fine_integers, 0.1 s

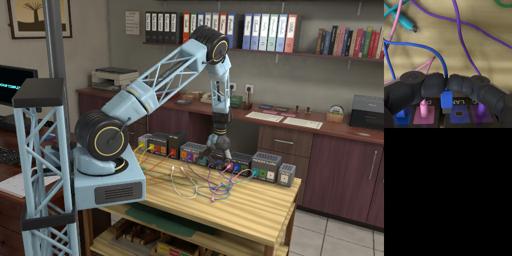R 653 393 878, 0 6 -100, -66 75 5, 0, tips 0 -14 158, 30 108 169, 0 9 161, -30 107 170. Base. Camera -9 -986 1565, 33 89 -31, 94 -34 4
65301,39263,87776,-11002,29223,889,0,0,-1412,15759,3034,10754,16941,0,889,16052,-3034,10717,16979,0,0,0

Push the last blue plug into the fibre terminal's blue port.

65677,41502,86066,-11952,28828,928,0,0,-1174,15645,3034,10761,16934,0,308,15741,-3034,10767,16967,8,0,4
